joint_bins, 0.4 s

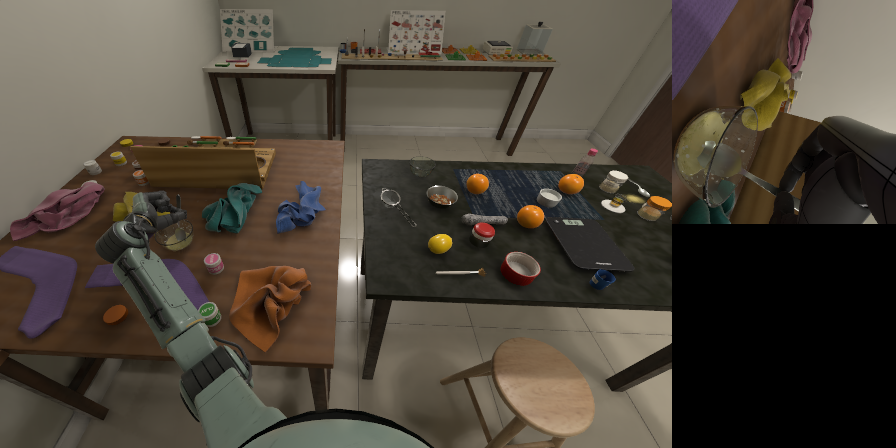R joints -45 40 75 -40 -55 -35, 751 449 108, 80 -42 -44, 48 87 4, 0, tips 22 45 129, 25 64 130, 8 53 80, -13 50 72. Torso joints 481. Base. Head 0 44. Camera 113 0 665, 72 0 -70, 0 -100 0

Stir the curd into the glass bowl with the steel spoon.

128 135 115 125 133 133 1 128 128 128 128 128 128 128 128 128 128 128 128 128 128 128 128 128 128
